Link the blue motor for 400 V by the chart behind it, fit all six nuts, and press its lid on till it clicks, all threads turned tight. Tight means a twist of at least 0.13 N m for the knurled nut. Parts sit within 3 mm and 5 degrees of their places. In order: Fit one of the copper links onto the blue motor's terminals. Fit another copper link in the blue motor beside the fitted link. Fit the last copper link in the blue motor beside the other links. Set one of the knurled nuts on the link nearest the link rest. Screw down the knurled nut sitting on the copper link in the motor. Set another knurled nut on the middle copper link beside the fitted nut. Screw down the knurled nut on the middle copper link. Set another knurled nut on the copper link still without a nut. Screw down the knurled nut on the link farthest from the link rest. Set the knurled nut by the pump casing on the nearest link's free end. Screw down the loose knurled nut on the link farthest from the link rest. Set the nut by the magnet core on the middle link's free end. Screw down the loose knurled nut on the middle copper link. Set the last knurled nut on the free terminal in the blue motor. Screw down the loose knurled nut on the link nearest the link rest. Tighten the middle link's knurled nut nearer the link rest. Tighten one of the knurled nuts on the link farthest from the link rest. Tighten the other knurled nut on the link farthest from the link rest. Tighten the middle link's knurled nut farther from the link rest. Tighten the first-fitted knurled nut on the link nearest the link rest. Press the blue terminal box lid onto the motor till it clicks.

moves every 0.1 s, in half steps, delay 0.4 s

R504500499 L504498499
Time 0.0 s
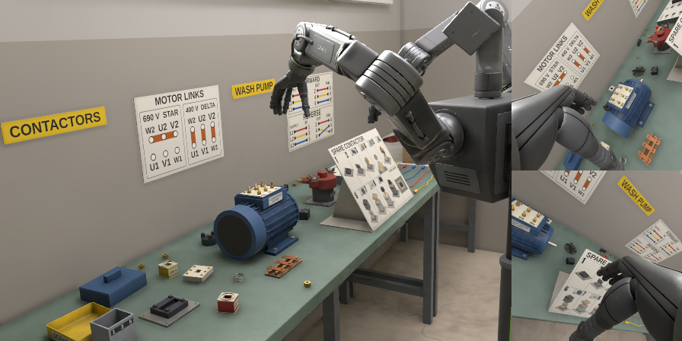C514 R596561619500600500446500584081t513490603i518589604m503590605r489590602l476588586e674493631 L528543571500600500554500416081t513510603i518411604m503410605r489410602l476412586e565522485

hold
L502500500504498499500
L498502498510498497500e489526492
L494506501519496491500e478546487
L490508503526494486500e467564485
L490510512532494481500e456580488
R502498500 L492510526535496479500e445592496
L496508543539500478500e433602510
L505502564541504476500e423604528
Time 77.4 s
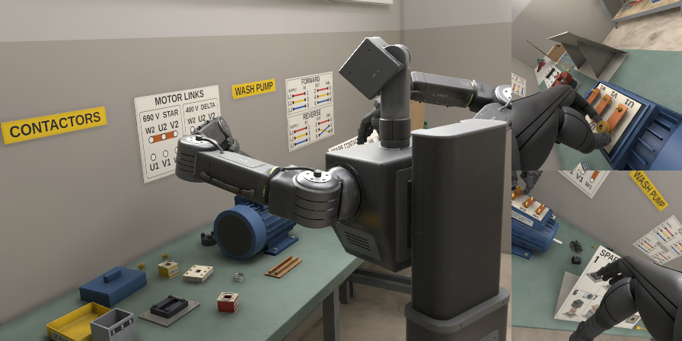C514 R588577621500600500446500584081t513490603i518589604m503590605r489590602l476588586e674552595 L494602620499600499434498425009t514476605i513446605m505462553r491465547l482465543e466558530

L500496498502356500500t499500500l500501503
L498496498502354502500m500501503r500500502l501502503
L498496500503354504500m500500502r500500502e588480578
L498496498501354504500m500500502l501501502
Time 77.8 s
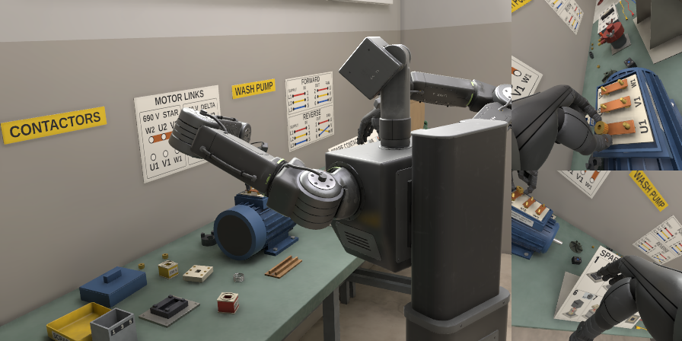C514 R588577621500600500446500584081t513490603i518589604m503590605r489590602l476588586e674552595 L495603620501600498517498401013t513478605i513443605m505464557r492466550l482466545e473540528

L500498498500356502500m500500502r500500502e598512589
L503500495498364502500r500500502l500500501e626502584
L505498495498402502500m500499501l500500501e610496562
L506494497498444502500m500499501
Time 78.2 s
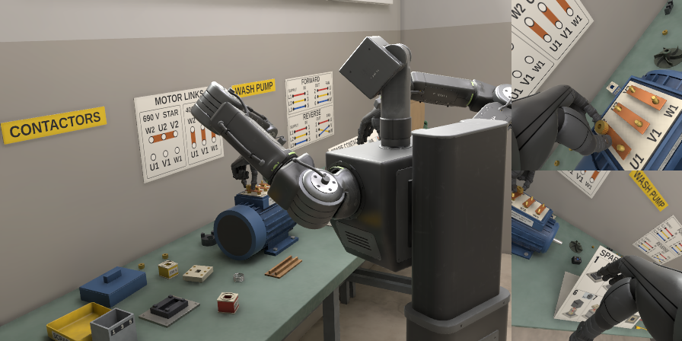C514 R588577621500600500446500584081t513490603i518589604m503590605r489590602l476588586e674552595 L494602620501600500577499436013t513479605i513443605m505465560r492466553l482468548e487534539

hold
hold
L499500496
hold
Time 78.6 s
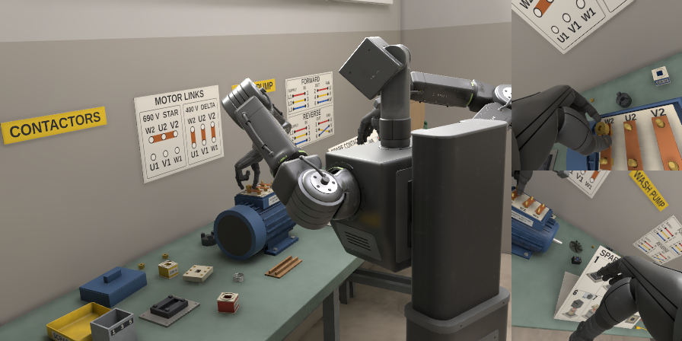C514 R588577622500600500446500584081t513490603i518589604m503590605r489590602l476588586e674552595 L495602620500600500600500502013t513478605i513443605m505464561r492466555l482468550e503533549

Lt500494500i500505500
hold
Lt500494500i500505500
L499498496502502500500t500495500i500501500
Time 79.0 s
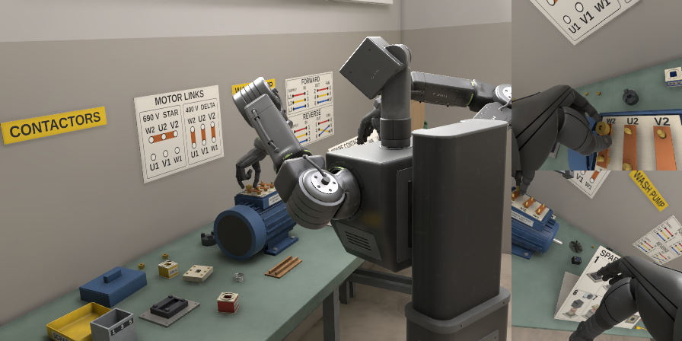C514 R588577621500600500446500584081t513490603i518589604m503590605r489590602l476588586e674552595 L494602620500600500600500506013t513478605i513443605m505464562r492466555l482468550e505534550

L499500496502526500500t500496499i500504499e476496485
L499500496500568500500t501491497i501509497m500500499r500500498l500499499
L497500496500608500500t501487495i502514495m500500497l501500498e404494439
L499498496500632500500r500500497e373516424
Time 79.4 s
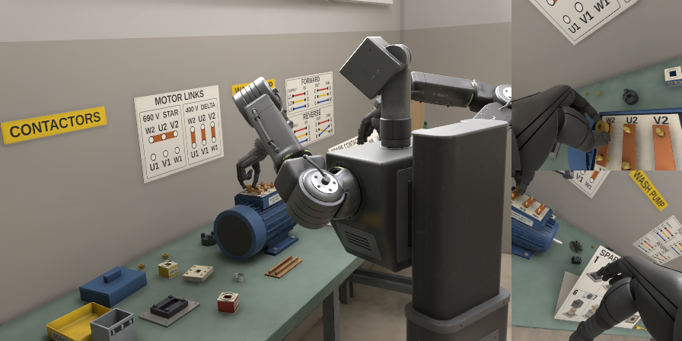C514 R588577621500600500446500584081t513490603i518589604m503590605r489590602l476588586e674552595 L495602620500600500600500505007t513474605i513446606m505464562r492466555l482468550e505534550

L500498498502640500500m500500497l501500498
L500496498502642500500m500500497r500500498l500500498
L500496498502644500500r500500498l500500498
L500496498502644500500
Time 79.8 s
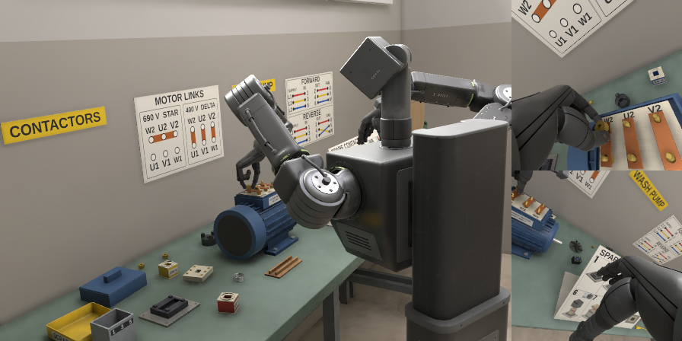C514 R588577622500600500446500584081t513490603i518589604m503590605r489590602l476588586e674552595 L495603620500600499594500467005t513472604i513448605m505464560r492466554l482467549e492532542

L500496498502644498500m500500497r500500498l500500498
L498496498504642497500
L498498498504642497500r500500498l500499498e456604503
L498498498504642499500
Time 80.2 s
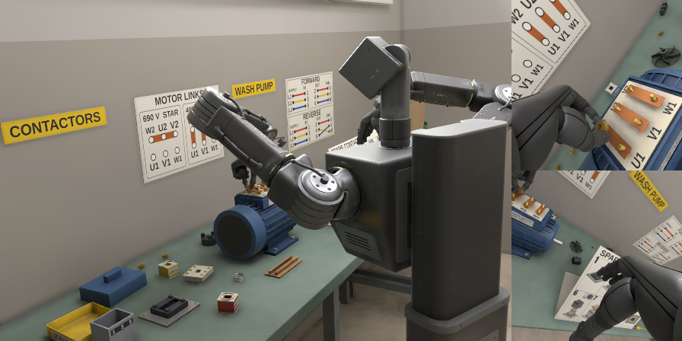C514 R588577621500600500446500584081t513490603i518589604m503590605r489590602l476588586e674552595 L495603620500600498542499409004t513472604i513447605m506464557r492466551l482467546e474540530

L500498498504644499500m500499499r500499498e511580557
L502498500504644497500
L504496497503622495500
L504496497503578495500
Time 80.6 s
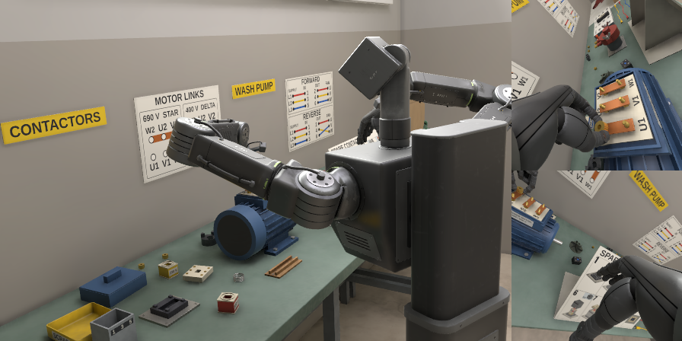C514 R588577621500600500446500584081t513490603i518589604m503590605r489590602l476588586e674552595 L494603620500600498464498407004t513472604i513447605m506464554r492466549l482467544e465556528

L503498495502538498500
Lt498487496m500500499r500499499l500499499
hold
hold
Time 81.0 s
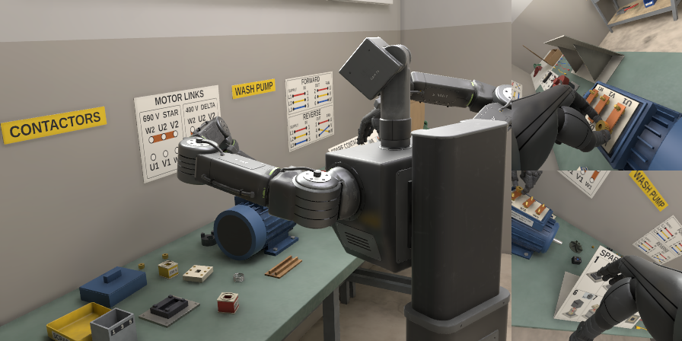C514 R588577622500600500446500584081t513490603i518589604m503590605r489590602l476588586e674552595 L494602620500600500410500456005t514472604i513448605m506463553r492466548l482466544e471566540

Lt500490497i502509498
L502498498500494502500t500497499i500503499
L500498498498456502500t501500500i500499500e479480469
L500498498498412502500t501501500i500498500
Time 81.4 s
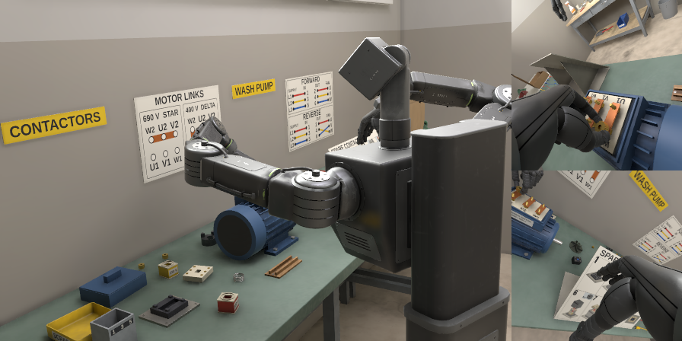C514 R588577621500600500446500584081t513490603i518589604m503590605r489590602l476588586e674552595 L494603620501600500406501465005t513473604i513448605m506463552r492465547l482465543e472566541

L499498496500378500500t500501500i500498500e460442423
L501498496502364500500t500502500i500498500
L501498496504360497500i500498500
L503496495504358497500t500503500m500500502r500500501l500500501e537380474
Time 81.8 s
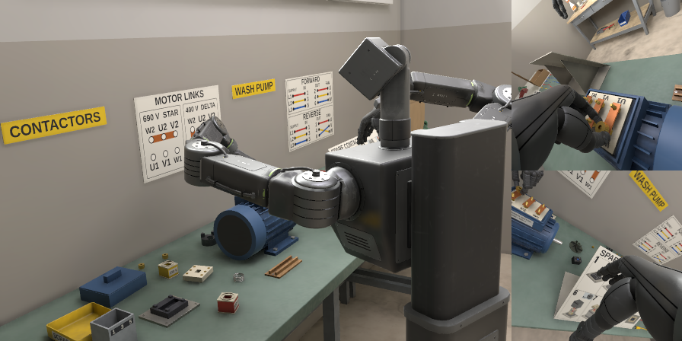C514 R588577622500600500446500584081t513490603i518589604m503590605r489590602l476588586e674552595 L494603620500600500411499454008t513475605i513447605m506463552r492465547l482465543e469563537

L503498495504358497500m500501505r500501505l501502502
L501496496504358499500m500500506r500501504l500502504e571406526
L500496498502356500500i500499500m500500505l500501503
L498496500502356502500m500500505r500500502l500500502
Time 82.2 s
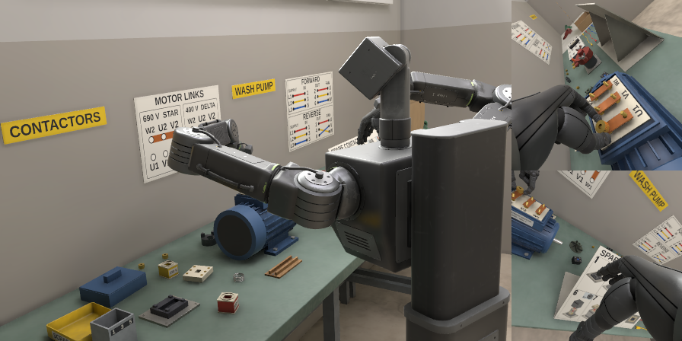C514 R588577621500600500446500584081t513490603i518589604m503590605r489590602l476588586e674552595 L494603620499600498477498403011t513477605i513444605m506463553r492465547l482465543e468549527

L496496501502354502500l500500501e599468578
L498498498501354504500l500500501
L499496496501354504500r500500502l500500501e610498589
L503498495498364502500m499500501l500500501e624502585
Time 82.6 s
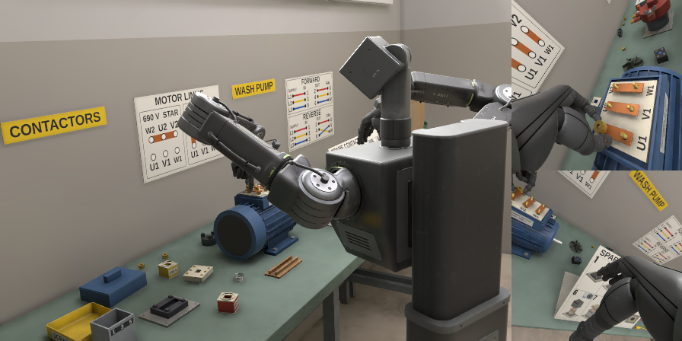C514 R588577621500600500446500584081t513490603i518589604m503590605r489590602l476588586e674552595 L495603620502600499554498416013t513478605i513443605m506463559r492466551l482467546e479536533

L505498495498402502500r500500503l501500503
L506496497500444502500e566504537
hold
hold
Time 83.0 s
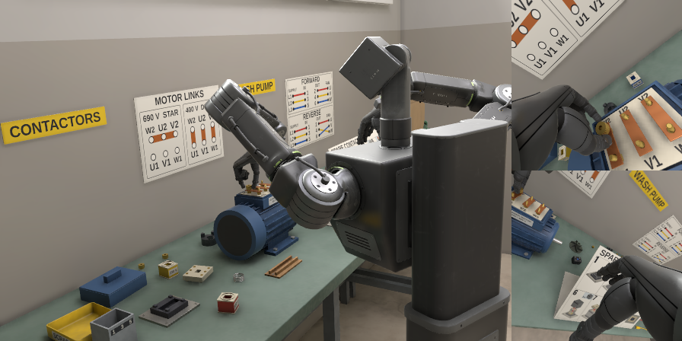C514 R588577622500600500446500584081t513490603i518589604m503590605r489590602l476588586e674552595 L494603620501600500598499481013t513478605i513443605m506464562r492466553l482467548e496533546

hold
hold
Lt500495500i500504500
L502500498500502500500
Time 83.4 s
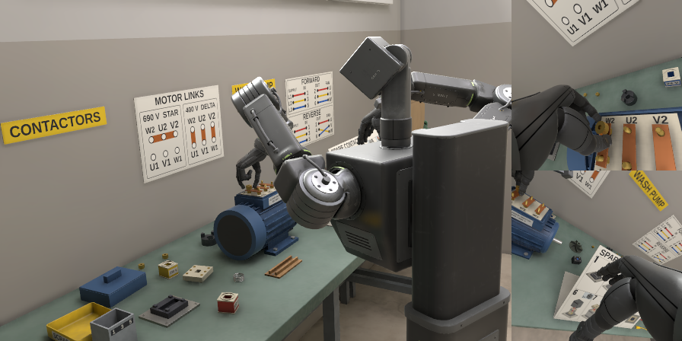C514 R588577622500600500446500584081t513490603i518589604m503590605r489590602l476588586e674552595 L494602620500600501600500505013t513478605i513443605m505464562r492466556l483467550e504534550

Lt500495500i500504500
L499498496500510500500t500495500i500504500
L497498496500546500500t500499500i500501500
L497500496500588498500t500495498i500505498m500500499r500500499l500500499e426488450
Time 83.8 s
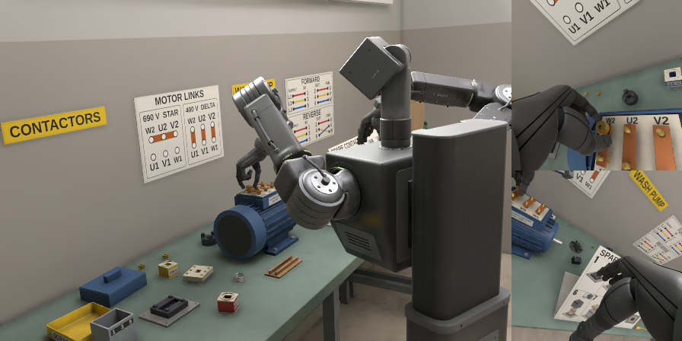C514 R588577622500600500446500584081t513490603i518589604m503590605r489590602l476588586e674552595 L495602620500600500600500505008t513475605i513445605m505464562r492466556l483467550e504534550

L499500496500622498500t500489496i501510497m500500497r500500497l500500498e382506431
L499498496500638500500t501486495i502512496
L499496496502642500500t500488496m500500497l500500498
L499496496502644500500m500500497r499500498l501500498
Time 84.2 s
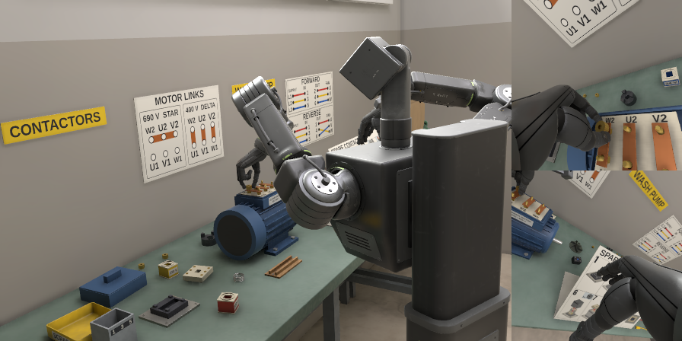C514 R588577622500600500446500584081t513490603i518589604m503590605r489590602l476588586e674552595 L495602620500600500599500484007t513474605i513446605m505464562r492466555l483467550e500532546

L500498498502644500500t499488496r499500498
L500498498504644499500m500500497r500500498l500500498
L498496498504644497500r500500498l500500498
L498496498504642497500
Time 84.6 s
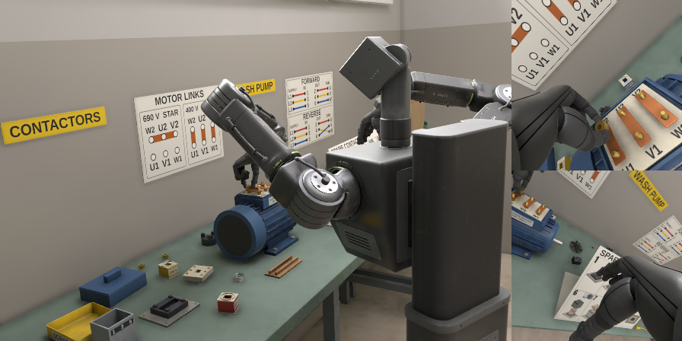C514 R588577621500600500446500584081t513490603i518589604m503590605r489590602l476588586e674552595 L495603620500600499567499426005t514472604i513447605m505463559r492466553l482467548e481535534

L496496499504642497500t501489496m500500498r500500498l500500498e466606517
L498498500504644499500
L500498500504644497500e525572571
L502498498504638497500m500499498r500499499l500499499
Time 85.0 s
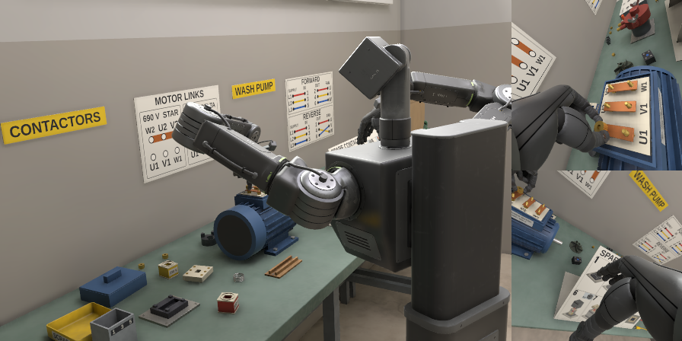C514 R588577621500600500446500584081t513490603i518589604m503590605r489590602l476588586e674552595 L495603620500600498483498402005t512472604i513447605m505463556r492466550l482467545e467550527

L504496497503600495500
L504496497502558498500
hold
Lt499488496r500499499l500499499
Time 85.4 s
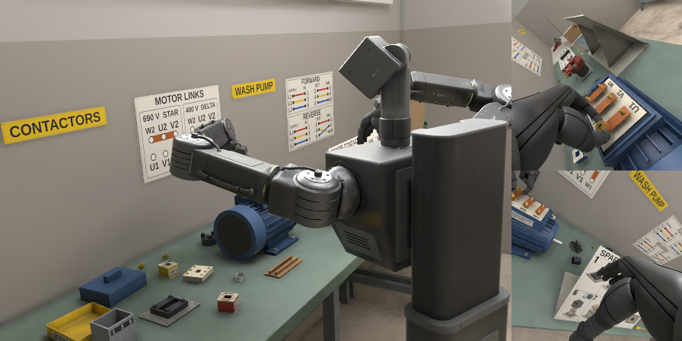C514 R588577621500600500446500584081t513490603i518589604m503590605r489590602l476588586e674552595 L494603620499600499423499436005t514472604i514447605m505463554r492466549l482467544e468563536

hold
hold
L502498498t499494498i500505498
L502498498500492500500t501500500i500500501r500501501l500501501
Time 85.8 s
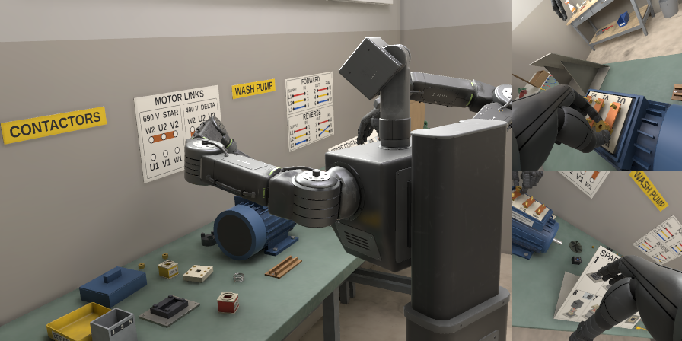C514 R588577621500600500446500584081t513490603i518589604m503590605r489590602l476588586e674552595 L494602620501600501406501466005t514473604i514448605m505462552r492465548l482466543e472565541

L502498498500454500500t500501500i500499500
L500498498500410500500t500501500i501498500e460464435
L499498496500376500500t499501500i500497500
L499498494502362500500i500498500
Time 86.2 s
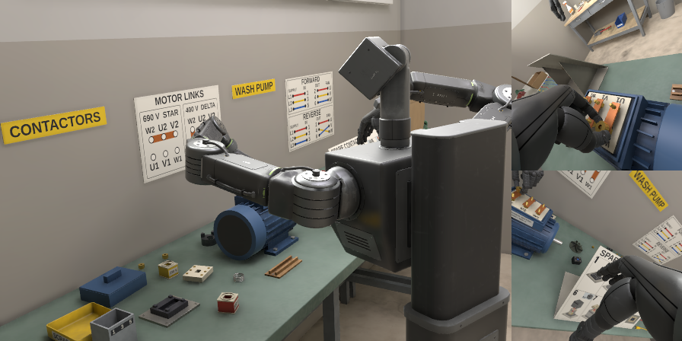C514 R588577621500600500446500584081t513490603i518589604m503590605r489590602l476588586e674552595 L494603620500600500406500465007t514474604i513447605m505462552r492465547l482465543e472565541

L503498493502358498500
L503498495504356497500t500502500m500501503r500500502l501500501e541378476
L503498495504356497500t499502500i499499500m500501506l501502502e559388503
L501496496502356500500m500501507r500501505l501501504
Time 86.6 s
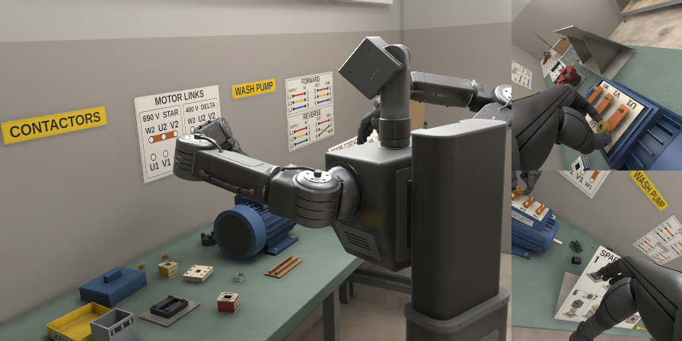C514 R588577621500600500446500584081t513490603i518589604m503590605r489590602l476588586e674552595 L494603620499600499441498419010t514476604i514445605m505462552r492465548l481466543e466557530

L498496498502354500500t499501500i499499500e576440549
L498496500502354502500m500499503r500500503l500500502
L498496500503352504500m500500502r500500502l500500501
L498496498501352504500m500500502l500500501e598492587
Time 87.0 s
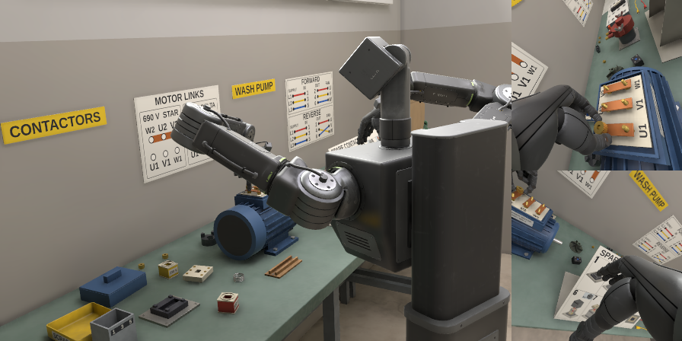C514 R588577621500600500446500584081t513490603i518589604m503590605r489590602l476588586e674552595 L495603620501600498528498404012t513478604i513444605m505464558r492466552l482467546e473539528

L499498496501352504500m500500502r500500502l500500501e611502591
L503500495498360502500l500500502e638496587
L505498495498400502500e617496564
L506494497500444502500
